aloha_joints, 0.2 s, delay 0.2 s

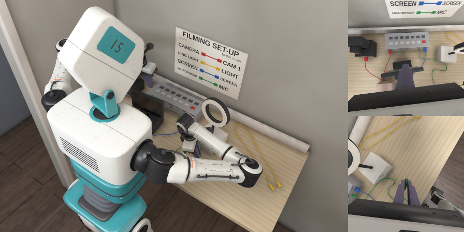R joints 67 51 -82 134 -123 98 151, 378 -210 915, 26 -13 -96, -92 -33 -21, 11. L joints 97 42 -85 109 -98 86 72, 507 151 1059, 33 -7 -94, 7 -99 10, 0. Torso joints 406. Base. Camera -405 -581 2049, 58 38 -72, 56 -82 2
[1.696, 0.739, -1.489, 1.905, -1.708, 1.503, 1.256, 0.00, 1.178, 0.886, -1.424, 2.334, -2.146, 1.715, 2.638, 0.08, 0.406, 0.000, 0.000, 0.000]

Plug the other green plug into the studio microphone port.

[1.697, 0.740, -1.488, 1.905, -1.707, 1.503, 1.255, 0.00, 1.177, 0.689, -1.450, 2.260, -2.157, 1.792, 2.686, 0.00, 0.406, 0.000, 0.000, 0.000]
